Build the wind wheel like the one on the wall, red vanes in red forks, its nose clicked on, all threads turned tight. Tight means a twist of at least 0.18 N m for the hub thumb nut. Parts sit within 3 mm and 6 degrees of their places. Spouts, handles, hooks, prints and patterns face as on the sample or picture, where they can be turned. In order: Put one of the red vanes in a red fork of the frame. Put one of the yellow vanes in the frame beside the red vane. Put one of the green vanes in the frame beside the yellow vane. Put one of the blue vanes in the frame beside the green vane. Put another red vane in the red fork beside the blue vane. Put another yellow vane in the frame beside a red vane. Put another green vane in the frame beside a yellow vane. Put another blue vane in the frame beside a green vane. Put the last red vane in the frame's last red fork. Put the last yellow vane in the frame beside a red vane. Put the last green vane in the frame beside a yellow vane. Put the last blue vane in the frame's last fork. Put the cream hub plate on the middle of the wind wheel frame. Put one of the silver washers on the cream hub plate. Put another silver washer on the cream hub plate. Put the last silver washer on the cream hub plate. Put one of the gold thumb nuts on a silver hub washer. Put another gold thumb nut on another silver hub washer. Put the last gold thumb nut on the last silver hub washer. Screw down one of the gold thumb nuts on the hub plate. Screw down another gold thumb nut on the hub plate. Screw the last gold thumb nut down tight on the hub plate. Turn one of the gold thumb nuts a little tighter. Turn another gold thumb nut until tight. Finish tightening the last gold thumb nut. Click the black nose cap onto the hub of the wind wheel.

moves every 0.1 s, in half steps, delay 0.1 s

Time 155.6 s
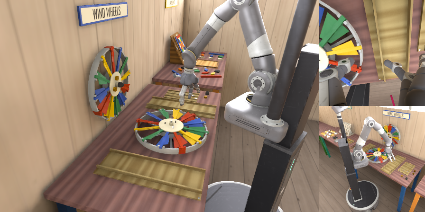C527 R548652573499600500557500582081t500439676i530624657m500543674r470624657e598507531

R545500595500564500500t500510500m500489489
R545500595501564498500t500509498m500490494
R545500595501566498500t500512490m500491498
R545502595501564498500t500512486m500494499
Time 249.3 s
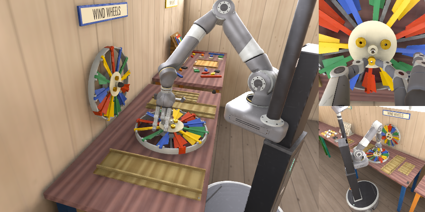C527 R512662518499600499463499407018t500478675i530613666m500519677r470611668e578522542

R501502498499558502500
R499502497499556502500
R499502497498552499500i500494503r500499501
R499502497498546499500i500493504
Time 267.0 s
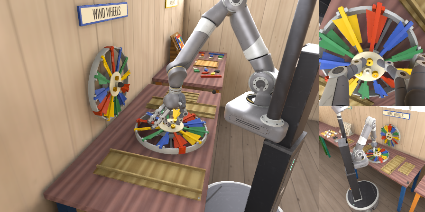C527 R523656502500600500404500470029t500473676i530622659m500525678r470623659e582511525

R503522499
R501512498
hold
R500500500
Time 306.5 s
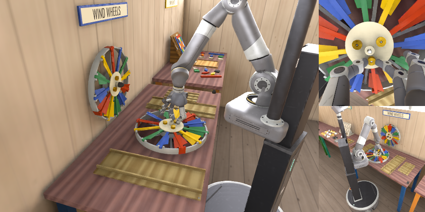C527 R528662522499600502450498586018t500478675i530595676m500519677r470596675e583510521

hold
hold
R497502501502522501500
R497502501502542501500
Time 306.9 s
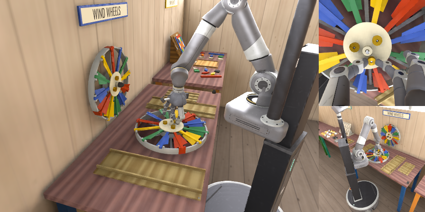C527 R528662522499600502461498592018t500478675i530595676m500519677r470596676e582510520

R497502501502548501500
R496502502502546501500
R495502501502530501500
hold
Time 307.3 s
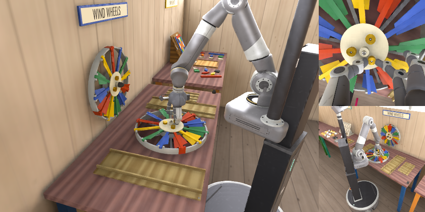C527 R528662522500600502492498600018t500478675i530595676m500519677r470596676e581510517

hold
Rt500521491m500468484
Rt500507498m500488496
Rt500499500m500501500
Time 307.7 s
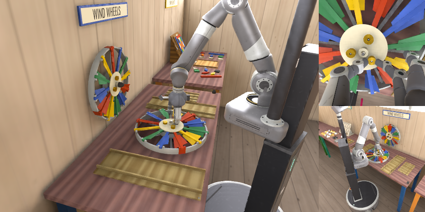C527 R528662522500600502495498600018t500478675i530595676m500519677r470596676e581510517

Rt500498500m500502500
Rt500497500m500502500
R496502502t500496500m500503500
hold
Rt500497500
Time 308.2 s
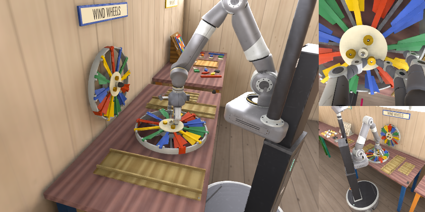C527 R528662522500600503496497600024t500475675i530595676m500522678r470596676e581510516

R497502501500502500500
R498500499t500497501
R500498500500498500500
R500498500500476500500
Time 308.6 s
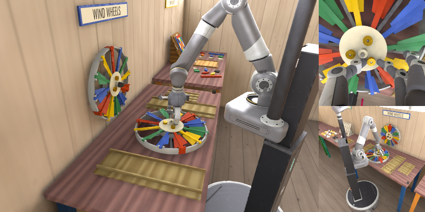C527 R527662522500600502496498600028t500473674i530595676m500524678r470596676e581510517

R500500500500452500500t500499500i500502499m500501500r500502499
R500500500500432500500t500501500i500515492m500502500r500515492
R502500501500422500500i500519489m500502500r500519489
R502500501500418500500i500518489m500502500r500518489
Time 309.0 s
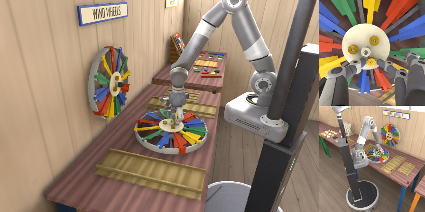C527 R527662522499600502463498593030t500471675i530599674m500525678r470600674e582510519

R499500502498416499500t500500501i500514490r500513491e510506535
R500500500498418499500t500499501i500510492r500509493
R500500500500420500500t500502501i500509493m500496500r500508493
R500500500501428503500t500504500
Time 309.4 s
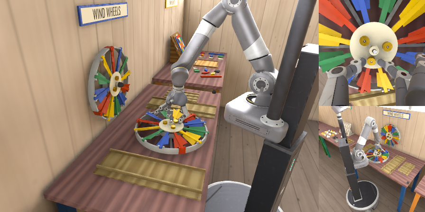C527 R527662522498600501415498552032t500472676i530619661m500526678r470620661e584511526

R500502500499442502500t500505500m500495500
R500504500500466500500t500505500m500495500r500501499
R499504502500492500500t500505500m500495500
R499504502500516500500t500499500m500499500
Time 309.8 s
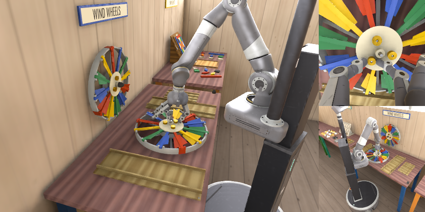C527 R527662522497600500401497511023t500475676i530625657m500522678r470625657e585512530

R499504502500534500500t500510496i500498502m500484494r500497503
R498504499500546500500t500521491i500495505m500468484r500494505
R498502499500552500500t500529487i500491508m500458476r500493506
R500502500499554502500t500528487i500491507r500492506
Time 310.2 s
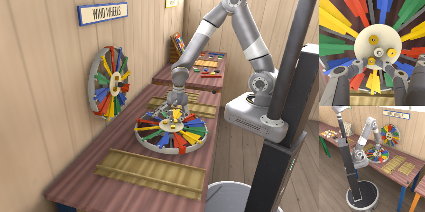C527 R527662522498600501405498531019t500477675i530623659m500519677r470622659e585512528

R498502499501554503500t500528487i500492506r500492506e495496485
R496502495502550501500i500492506r500492506
R494502494500542500500i500492505r500492505
R493502496499526502500i500492505r500492505
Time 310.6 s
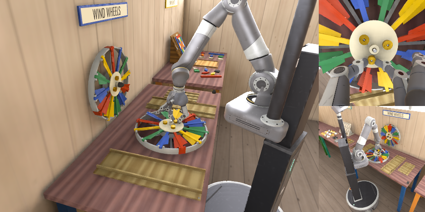C527 R528662522498600502423498564017t500478675i530613667m500518677r470613666e584511525

Ri500495503r500492505
Ri500494503r500492505
Rr500492504
hold
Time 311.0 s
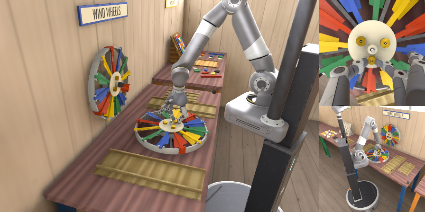C527 R528662522498600501430498571017t500478675i530604672m500518677r470603673e583511524

Ri500495502r500496502
R493502496502506501500i500495502r500496501
R495502497502524501500
R495502497500542500500i500497501r500498501
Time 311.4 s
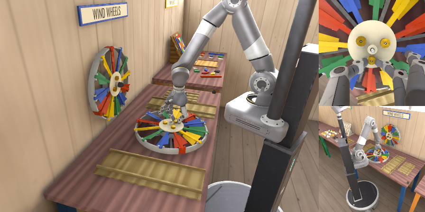C527 R528662522498600502430498572017t500478675i530598675m500518677r470596676e583510523

R495502497499550502500
R497502498501550503500
R492500498502532501500
hold
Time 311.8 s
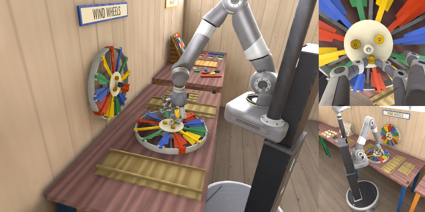C527 R529662522499600502456498590016t500478674i530595676m500518677r470595676e583510520

hold
Rt500520492m500469485
Rt500507498m500489496
Rt500499500m500501500
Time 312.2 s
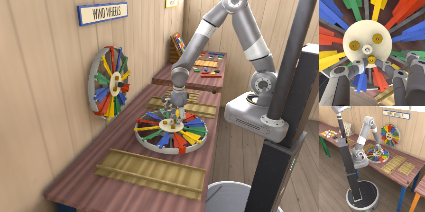C527 R528662522500600503460498592018t500478675i530595676m500519677r470594676e582510520

Rt500498500m500502500
Rt500497500m500503500
R492502498t500497500m500503500
hold
Rt500498500
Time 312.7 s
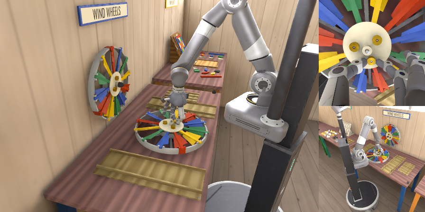C527 R528662522499600503460497592024t500475675i530595676m500522677r470594676e582510520

hold
R498500499t500498500
R500498500499500502500
R500498500499484502500
R500500500500466500500t500501501i500530481m500497500r500530480
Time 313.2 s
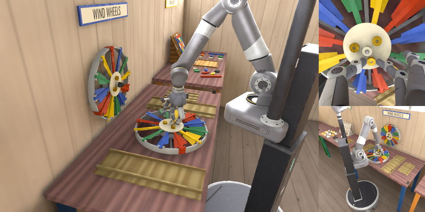C527 R527662522499600502458498591027t500472675i530595676m500523677r470594676e582510520

R500502500500460500500m500497501
R500502500500460500500t500502501m500497501
R501502503500476500500t500503501m500496501
R500502500500496500500t500503501m500495500
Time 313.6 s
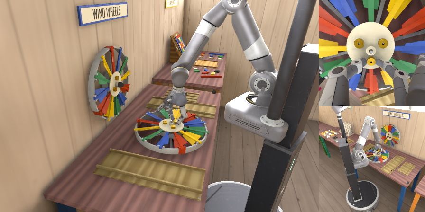C527 R527662522498600502434497575024t500474675i530623658m500521678r470623658e583510522

R500502500500516500500t500499500m500498499
R500504500500532500500t500510496i500497503m500482492r500499502
R500504500500544500500t500521491i500493506m500466482r500496503
R500502500500552500500t500528487m500457475r500493506
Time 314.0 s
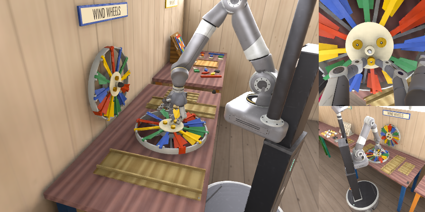C527 R527662522499600502446498584020t500476675i530623658m500518678r470625657e583510522

R500502500502556501500i500492506r500490508
R500500500502554501500t500527488i500492506r500492506
R496500500500548500500i500492506r500496503
R496502500500540500500i500492505r500498501
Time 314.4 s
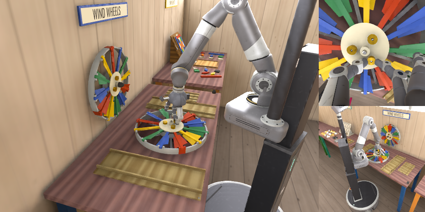C527 R528662522500600502482498598018t500477674i530613666m500518677r470609670e582510518

R496500500502524501500i500492505
Ri500493504
Ri500493504r500503498
hold
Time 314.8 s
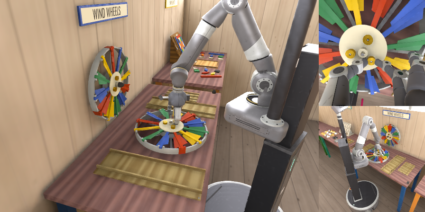C527 R528662522500600503496497600018t500476674i530604672m500518677r470603673e581510516

Ri500495502
hold
Rt500521492m500467484r500503498
Rt500507498i500501500m500488496r500501500
Rt500499500i500503499m500501500
Rt500498500m500502500
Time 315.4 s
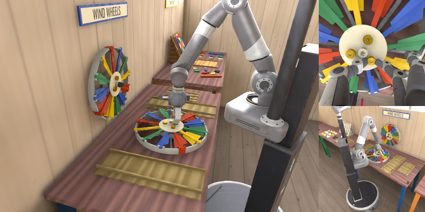C527 R528662522500600503496497600019t500476674i530598675m500518678r470604673e581510516

R497502501t500497500m500502500r500499500
Rt500497500m500502500r500500501
Rt500496500i500502499m500503499r500501499
Rr500502499
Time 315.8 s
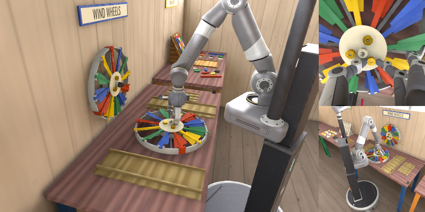C527 R527662522500600503496497600025t500473674i530601674m500521678r470604673e581510516

Rt500497500m500502500
Rt500497500
hold
R500500500t500498501
R500498500500496500500t500498501
R500498500500476500500e505500515
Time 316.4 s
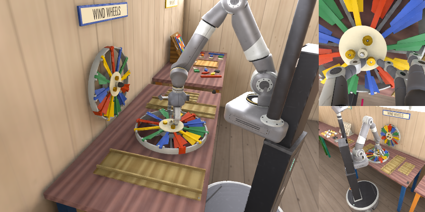C527 R527662522500600503496497600030t500470674i530602673m500524678r470606672e581510516

R500498500500452500500t500500501i500505497m500502500r500504498
R500500500498432499500t500502501i500513491m500503500r500511492
R500500500498420499500i500515490r500512491
R499500502500418500500i500515489r500511492
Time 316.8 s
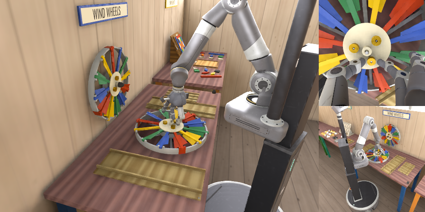C527 R527662522499600502456498590032t500470675i530610668m500526678r470612667e582510520

R500500500500418500500i500510492r500509493
R501500498500416500500i500506495r500506495
R500500500500418500500t500504500i500504496m500496500r500504496
R500502500500428500500r500502498
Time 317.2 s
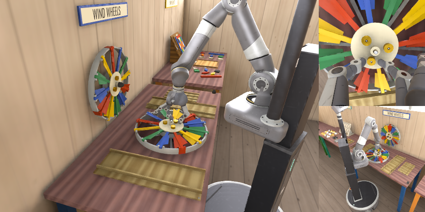C527 R527662522498600501407498538031t500472676i530623658m500526678r470622660e584511527

R500502500499442502500t500504500m500496500
R500502500499468502500t500501500m500496500
R501504503500492500500t500499500m500496500
R499504502500516500500m500496500
